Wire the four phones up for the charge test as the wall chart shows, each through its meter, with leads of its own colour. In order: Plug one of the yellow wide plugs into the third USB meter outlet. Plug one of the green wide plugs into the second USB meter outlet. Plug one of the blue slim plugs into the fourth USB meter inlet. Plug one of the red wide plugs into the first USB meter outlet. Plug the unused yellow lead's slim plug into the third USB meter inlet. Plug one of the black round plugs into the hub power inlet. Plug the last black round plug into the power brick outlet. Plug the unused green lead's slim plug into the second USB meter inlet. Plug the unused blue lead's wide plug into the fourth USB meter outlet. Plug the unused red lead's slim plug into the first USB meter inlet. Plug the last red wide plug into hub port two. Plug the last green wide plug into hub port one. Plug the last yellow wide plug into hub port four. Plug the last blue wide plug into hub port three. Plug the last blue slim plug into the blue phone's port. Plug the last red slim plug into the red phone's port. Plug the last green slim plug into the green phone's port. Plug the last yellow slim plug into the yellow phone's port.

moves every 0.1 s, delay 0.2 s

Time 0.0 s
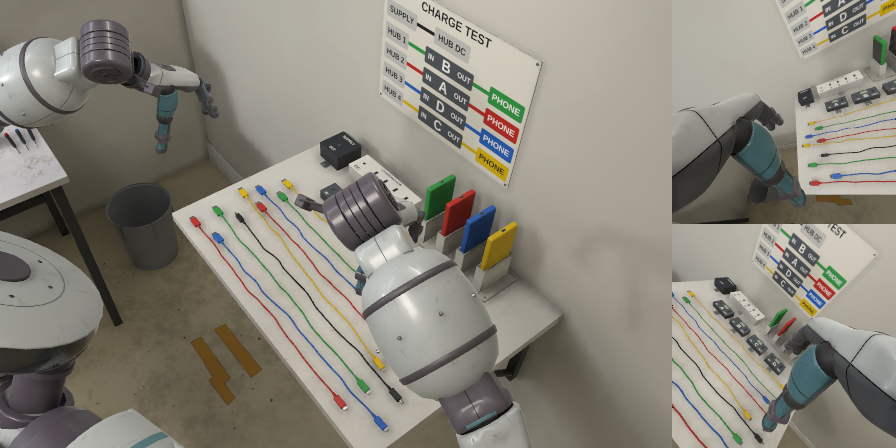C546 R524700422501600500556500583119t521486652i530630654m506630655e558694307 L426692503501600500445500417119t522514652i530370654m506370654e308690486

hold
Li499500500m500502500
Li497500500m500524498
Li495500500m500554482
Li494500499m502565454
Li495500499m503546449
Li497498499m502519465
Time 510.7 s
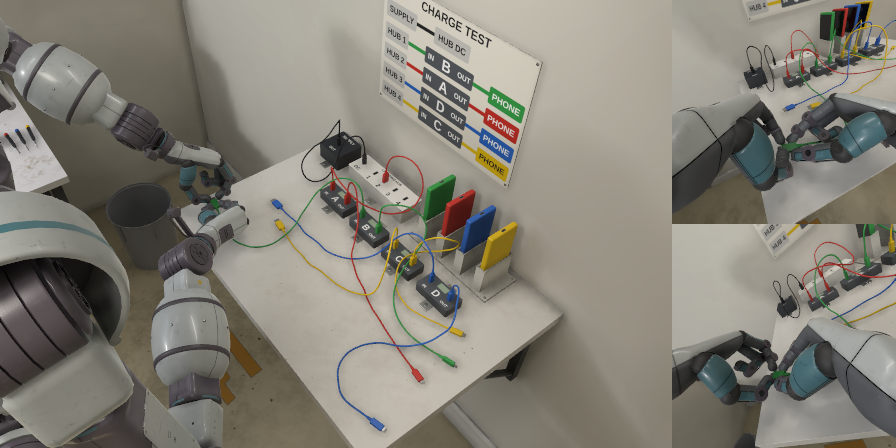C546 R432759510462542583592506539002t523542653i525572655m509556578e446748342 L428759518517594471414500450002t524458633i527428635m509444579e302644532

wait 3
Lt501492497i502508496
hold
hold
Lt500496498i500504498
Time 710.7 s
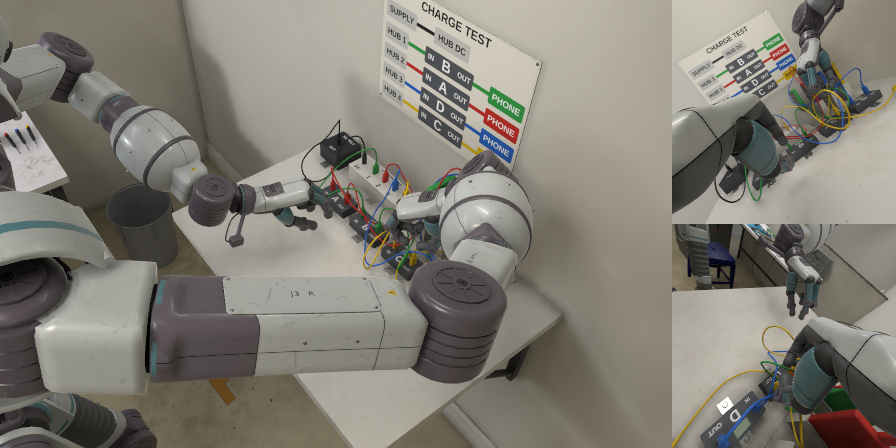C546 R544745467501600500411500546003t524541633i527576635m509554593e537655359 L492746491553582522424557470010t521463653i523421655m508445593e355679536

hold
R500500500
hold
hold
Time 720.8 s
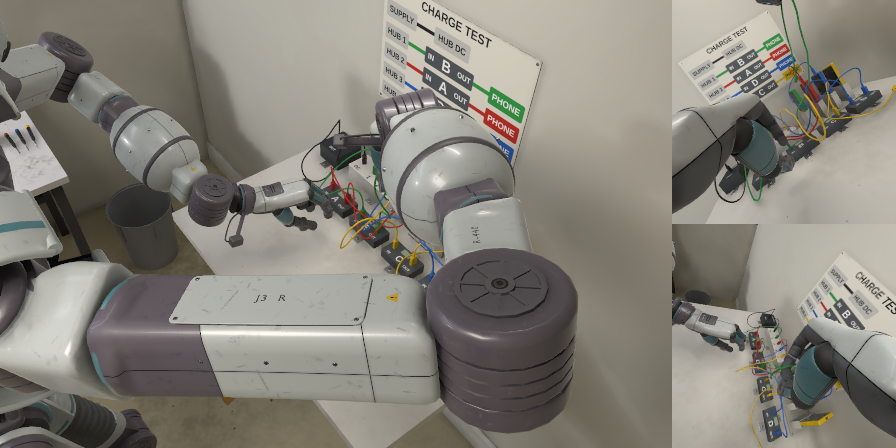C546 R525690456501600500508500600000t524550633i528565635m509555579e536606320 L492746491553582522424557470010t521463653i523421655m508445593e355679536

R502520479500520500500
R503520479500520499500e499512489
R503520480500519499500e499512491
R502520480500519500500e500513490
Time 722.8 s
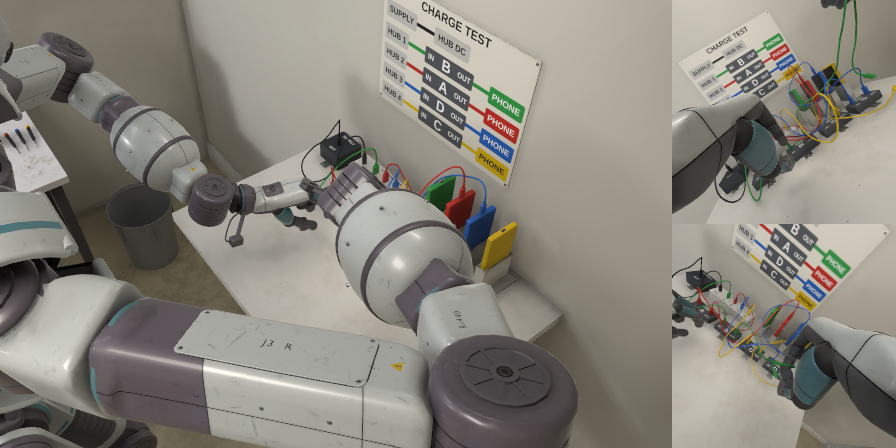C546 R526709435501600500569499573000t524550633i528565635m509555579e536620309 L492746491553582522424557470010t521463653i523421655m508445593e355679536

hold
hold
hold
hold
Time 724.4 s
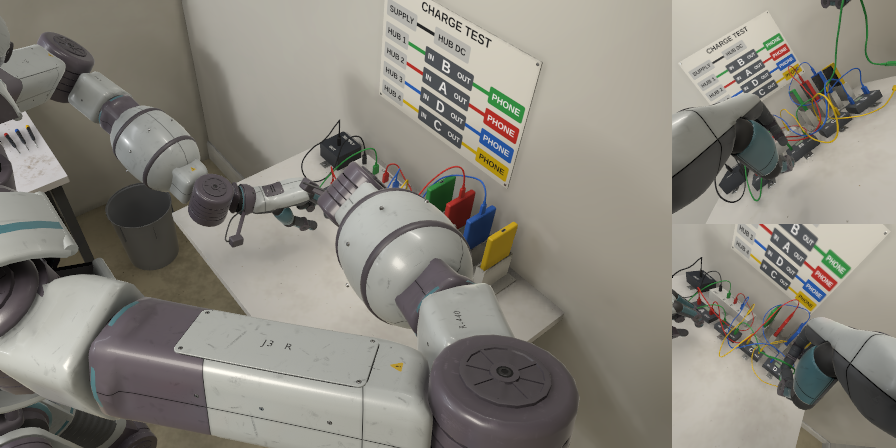C546 R526709435501600500569499573000t524550633i528565635m509555579e536620309 L492746491553582522424557470010t521463653i523421655m508445593e355679536

hold
hold
hold
hold
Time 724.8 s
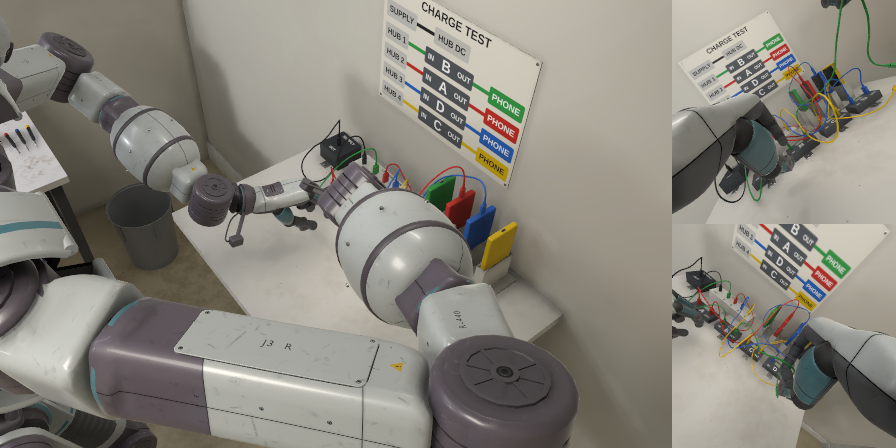C546 R526709435501600500569499573000t524550633i528565635m509555579e536620309 L492746491553582522424557470010t521463653i523421655m508445593e355679536

hold
hold
hold
hold
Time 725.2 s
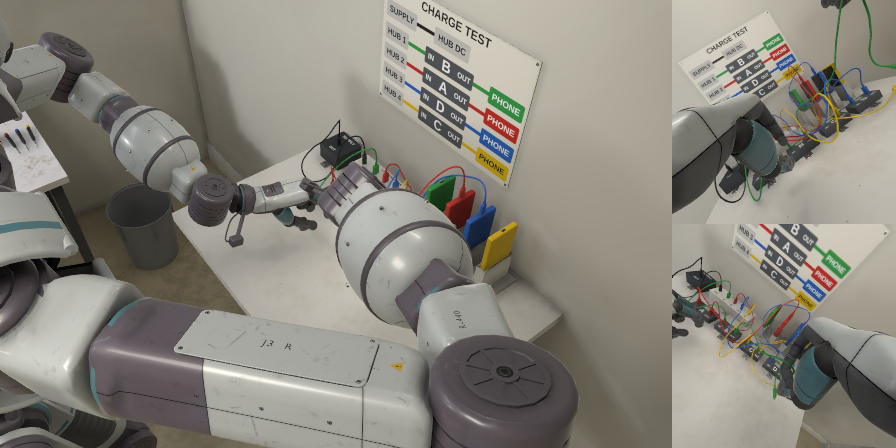C546 R526709435501600500569499573000t524550633i528565635m509555579e536620309 L492746491553582522424557470010t521463653i523421655m508445593e355679536

hold
hold
hold
hold
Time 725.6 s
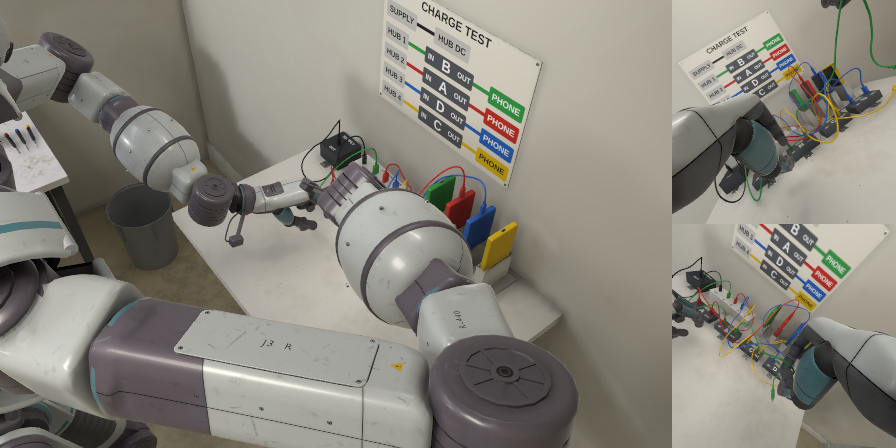C546 R526709435501600500569499573000t524550633i528565635m509555579e536620309 L492746491553582522424557470010t521463653i523421655m508445593e355679536

hold
hold
hold
hold
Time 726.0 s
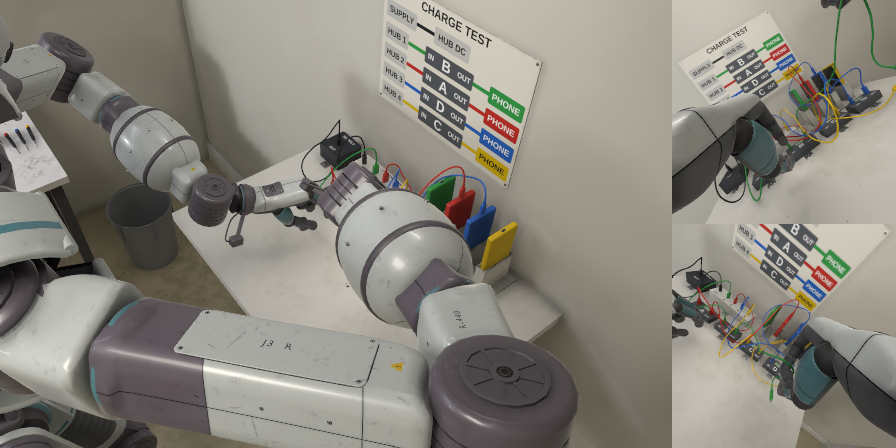C546 R526709435501600500569499573000t524550633i528565635m509555579e536620309 L492746491553582522424557470010t521463653i523421655m508445593e355679536

hold
hold
hold
hold
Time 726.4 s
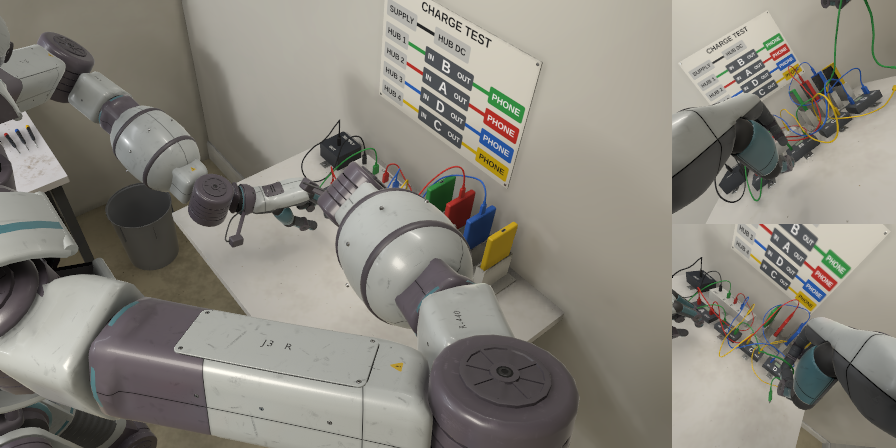C546 R526709435501600500569499573000t524550633i528565635m509555579e536620309 L492746491553582522424557470010t521463653i523421655m508445593e355679536

hold
hold
hold
hold
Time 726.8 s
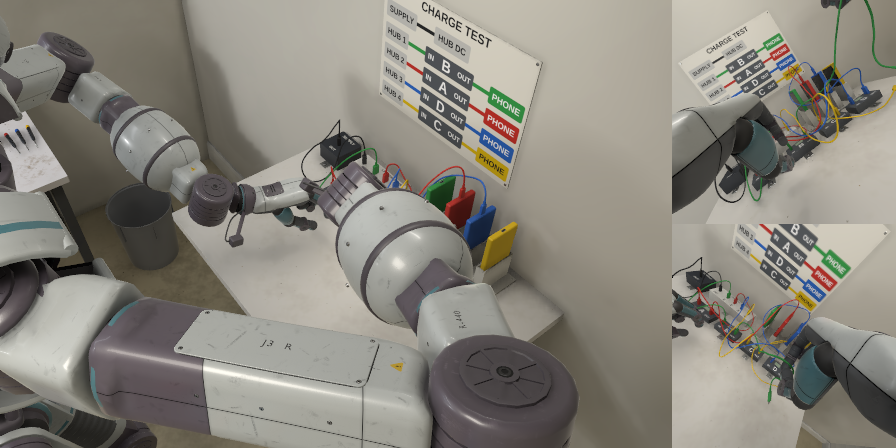C546 R526709435501600500569499573000t524550633i528565635m509555579e536620309 L492746491553582522424557470010t521463653i523421655m508445593e355679536

hold
hold
hold
hold
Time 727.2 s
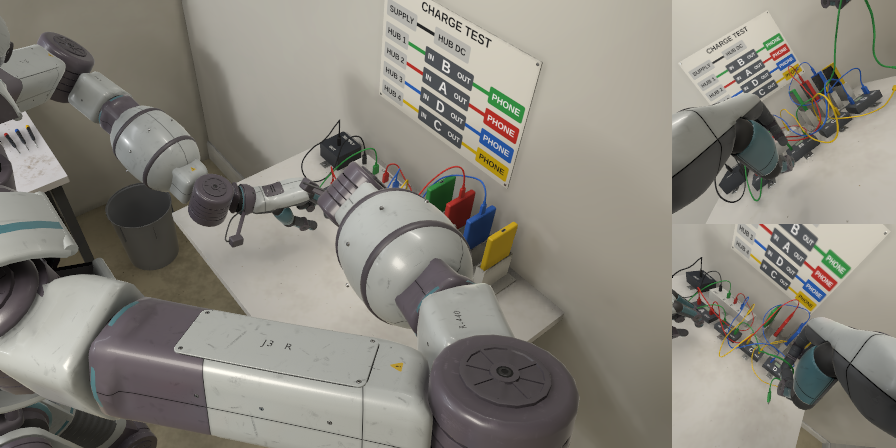C546 R526709435501600500569499573000t524550633i528565635m509555579e536620309 L492746491553582522424557470010t521463653i523421655m508445593e355679536

hold
hold
hold
hold
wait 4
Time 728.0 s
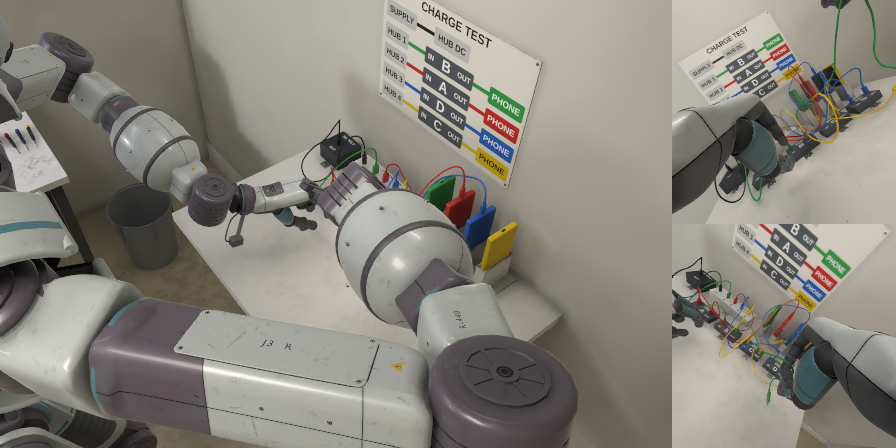C546 R526709435501600500569499573000t524550633i528565635m509555579e536620309 L492746491553582522424557470010t521463653i523421655m508445593e355679536

hold
hold
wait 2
R502506496500498500500
R505513491500496500500e497504489
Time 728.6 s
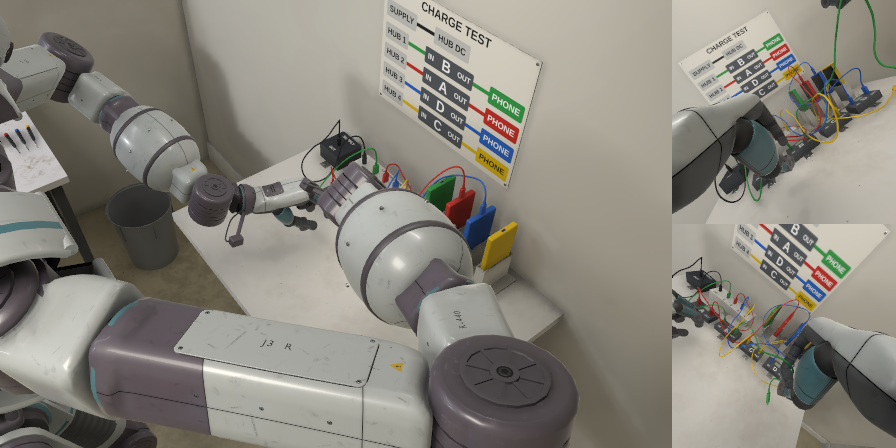C546 R526709435501600500569499573000t524550633i528565635m509555579e536620309 L492746491553582522424557470010t521463653i523421655m508445593e355679536

R508521486500493500500e495507483
R510525484500491500500e494509481
R510530484500491500500e495512482
R507533488501491500500e496514488
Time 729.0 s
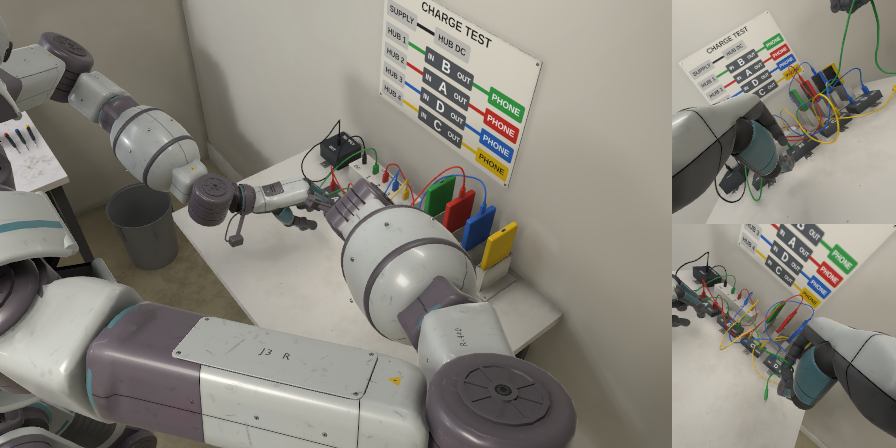C546 R529715431502600499563499577000t524550633i528565635m509555579e535621305 L492746491553582522424557470010t521463653i523421655m508445593e355679536

R502534497501494500500e501514499
R498533505
R493535510
R492532513
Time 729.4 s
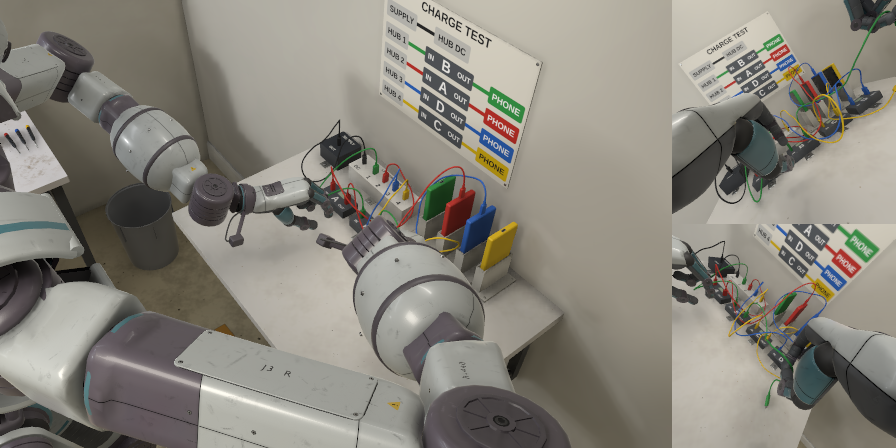C546 R530731428501600500555499584000t524550633i528565635m509555579e534628303 L492746491553582522424557470010t521463653i523421655m508445593e355679536

R490531515
R490531516e506519526
R490530517e505518527
R489530518e504519527
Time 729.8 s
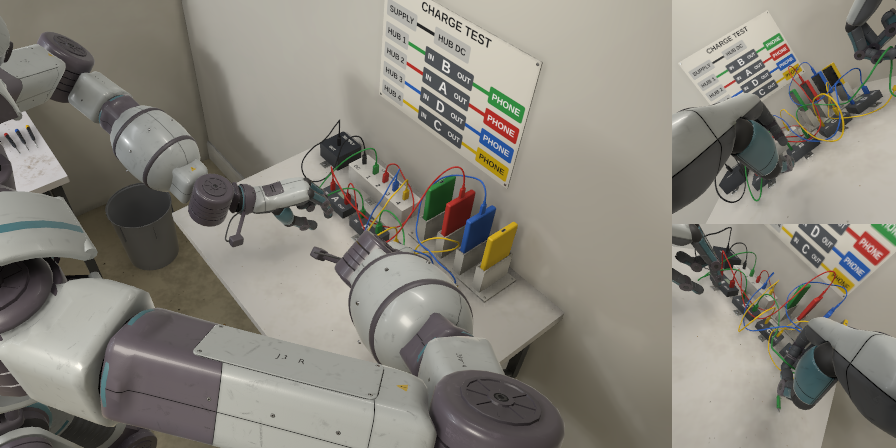C546 R527742433501600500555500583000t524550633i528565635m509555579e536635310 L492746491553582522424557470010t521463653i523421655m508445593e355679536

R488531517
R489530518
R489528518
R489527517e501521525
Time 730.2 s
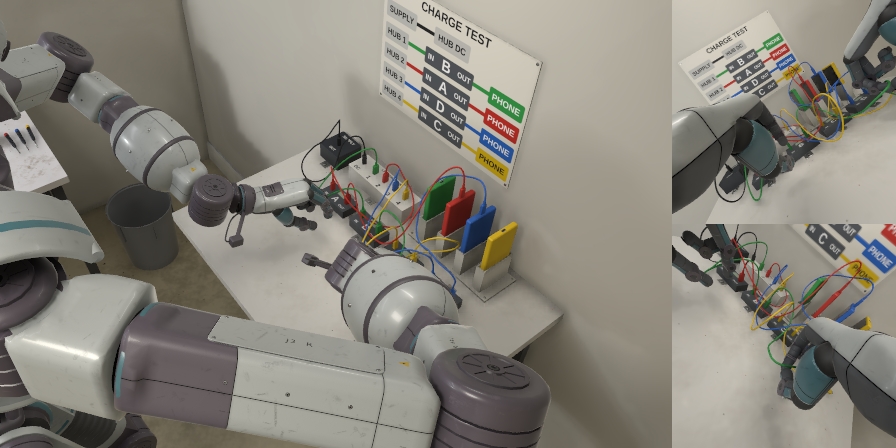C546 R523756441501600500555500583000t524550633i528565635m509555579e538645323 L492746491553582522424557470010t521463653i523421655m508445593e355679536

R491523514
R494518511
R498508506
hold
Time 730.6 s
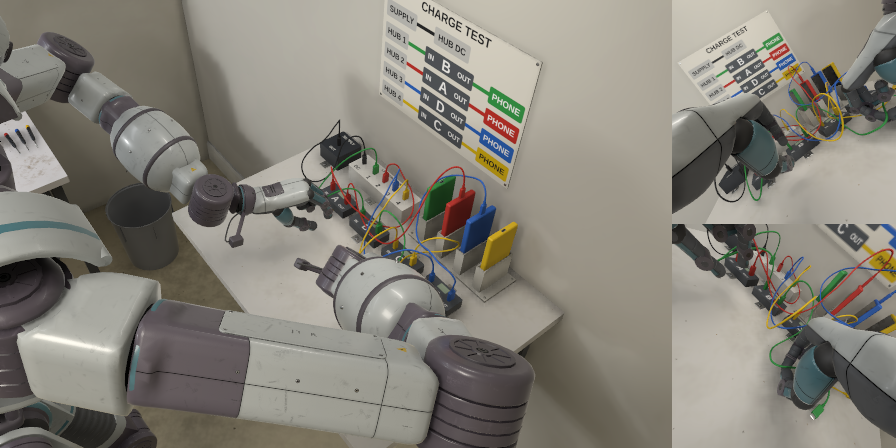C546 R519765447501600500555500583000t524550633i528565635m509555579e538651331 L492746491553582522424557470010t521463653i523421655m508445593e355679536

hold
hold
hold
hold
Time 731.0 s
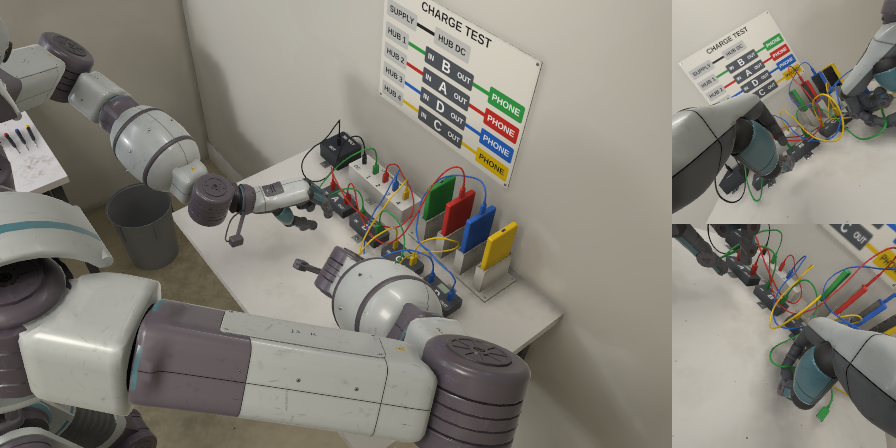C546 R519766448502600500555499583000t524550633i528565635m509555579e538653332 L492746491553582522424557470010t521463653i523421655m508445593e355679536

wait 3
Rt501507497
Rt500498503i499502503m500500503
Rt498483511i497517509m500498506
Rt497469514i494533513m500499508
Rt497470510i495530509m500500508
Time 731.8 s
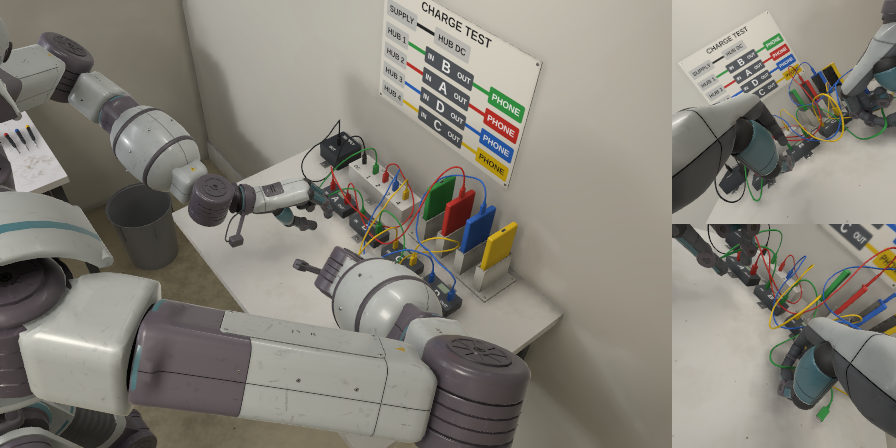C546 R519766448502600500555499583000t523550634i528565636m509555580e538653332 L492746491553582522424557470010t521463653i523421655m508445593e355679536

Rt498482504i497518504m500501508
Rt501487502i499510502m500500505
Rt501489501i499506501
Rt502491500i500505500
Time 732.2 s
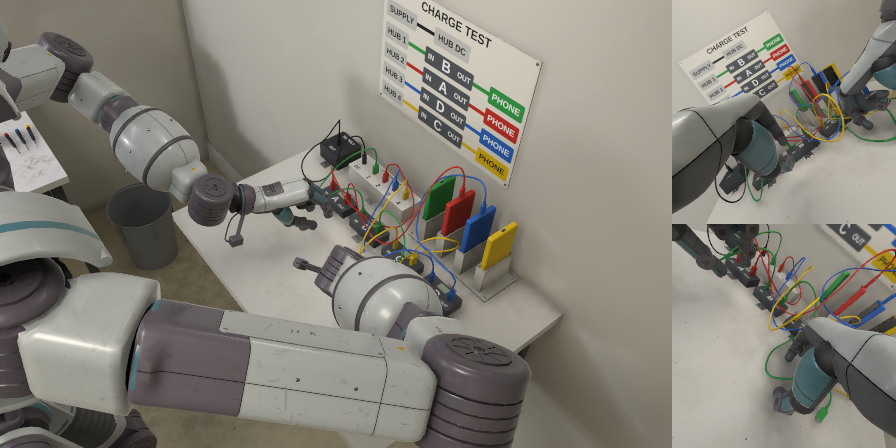C546 R519765448502600500555499583034t521522647i522598649m509554590e538653332 L492746491553582522424557470010t521463653i523421655m508445593e355679536

Rt499493500
Rt497495500
Rt499497499
Rt500498499i500500501
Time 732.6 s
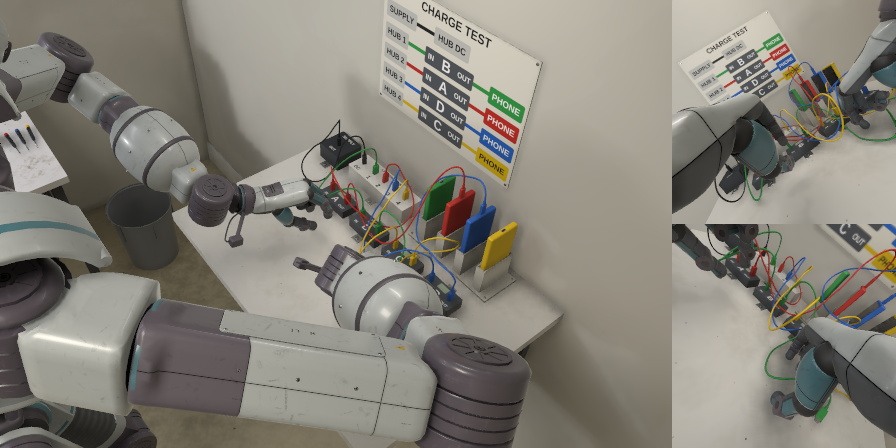C546 R519765448502600500555499583044t521515648i521604650m509554593e538653333 L492746491553582522424557470010t521463653i523421655m508445593e355679536

R500501499t501500499i500499501
R500497499t501501500
R500491499t501501502i500498500
R500485500t501501502i500498500
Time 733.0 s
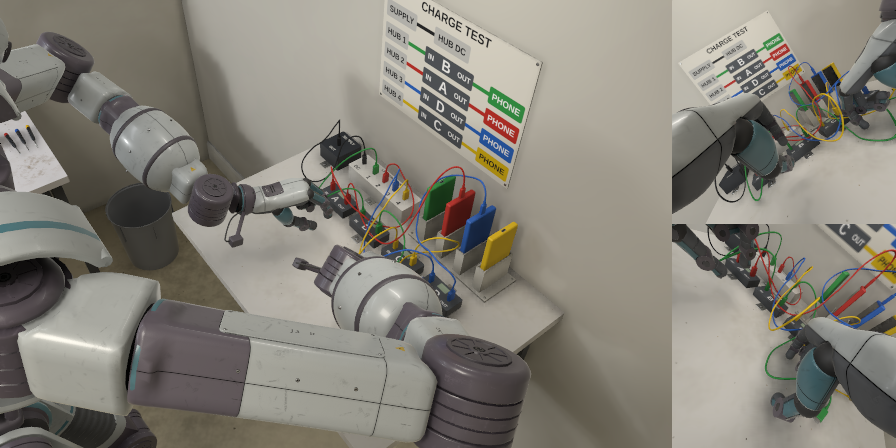C546 R519765448502600500555499583046t520513647i521604650m509554593e538653332 L492746491553582522424557470010t521463653i523421655m508445593e355679536

R500485500i500498499
R499487500e501489500
R500486500
R500483501
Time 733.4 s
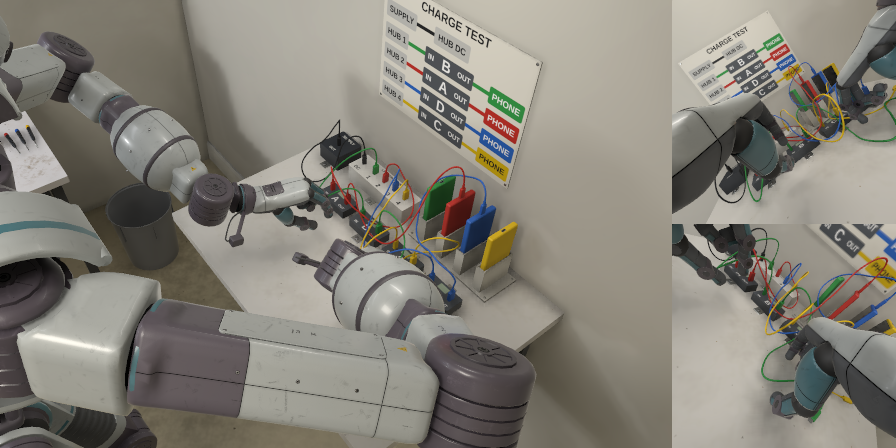C546 R519761448502600500555499583043t522515649i521602650m509554593e538650331 L492746491553582522424558470010t521463653i523421655m508445593e355679536

R500478499
R500470500e502480495
R500470500
R500477501
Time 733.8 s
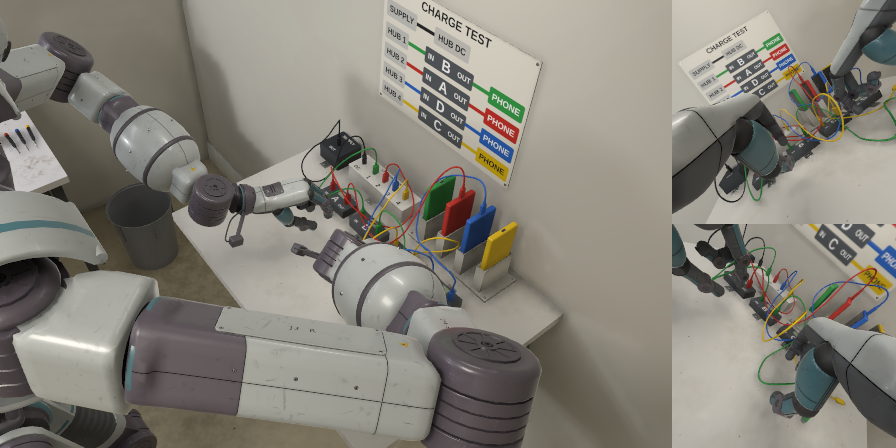C546 R519754448502600500555499583042t522515649i521601649m509554593e539646329 L492746491553582522424557470010t521463653i523421655m508445593e355679536

R500488500
hold
hold
hold
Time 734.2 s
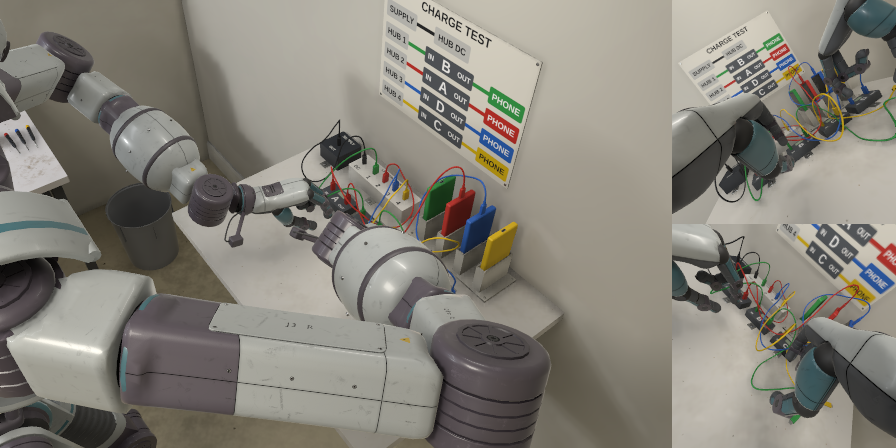C546 R519744448502600500555499583042t522515649i521601649m509554593e539640328 L492746491553582522424557470010t521463653i523421655m508445593e355679536

hold
R501502498500508500500t500501497i500498497 L499496496492501501500
R503503495500515500500t502505490i502495491e500509504 L499492492484502502500
R503504494500519500500t502508486i503492487e500511506 L499489490480503502500
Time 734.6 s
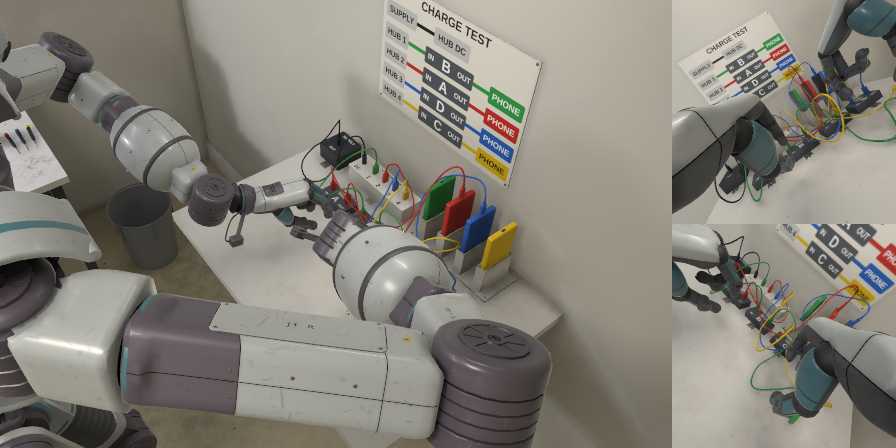C546 R519744448502600500558499581041t522515648i522600648m509554593e539640328 L492745491553583519424556468010t521463653i523421655m508445593e354678536

R504504494500520500500t502510489i503491490e500511507 L499490489480503502500
R503505494500520500500t501510494i502491495e499512509 L499489490480503502500
R503505494500519499500t500509498i501491499e499511510 L499490489480503503500
R504504494500519499500t500506499i501490500e499511511 L499491490480503503500
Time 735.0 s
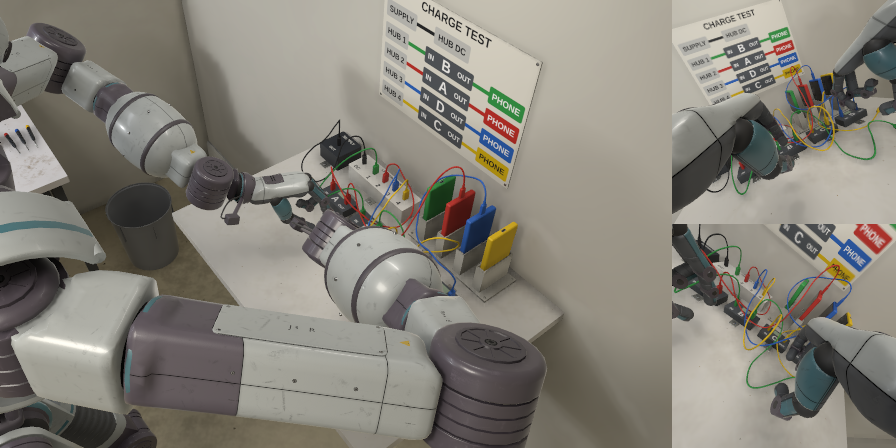C546 R520745445501600500576499565026t524526634i525590636m509554593e539644329 L492742486551586496421545458010t521463653i523421655m508445593e351675538

R504505494499520499500t500504500i500495500e500512512 L499492490479503502500
R504505494499520500500t500505500i500496500e500512513 L499492490479503502500
R503504494499520500500t500496500i500499500e499511513 L499491490480503502500
R504503494500519499500t501498499i501496499m500500498e499510512 L500491490480503502500
